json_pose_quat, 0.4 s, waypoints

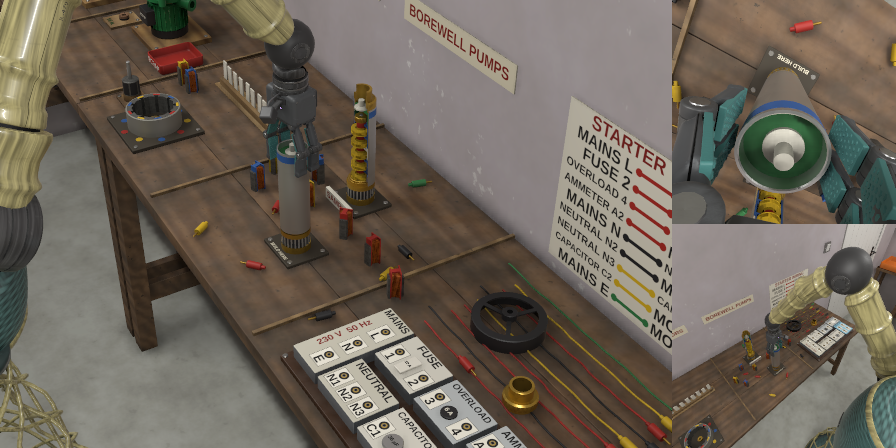R 674 -195 215, 0 1 -100, 5 100 1, 70. Base. Camera -387 -1409 1248, 56 58 -59, 72 -70 -1
{"arm": {"position": [0.674, -0.195, 0.215], "rotation": [0.002, -0.026, -1.000, -0.003], "gripper": 0.070}, "base": [0.000, 0.000, 0.000]}

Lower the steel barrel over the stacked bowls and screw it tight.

{"arm": {"rotation": [0.002, 0.071, -0.997, 0.000]}}
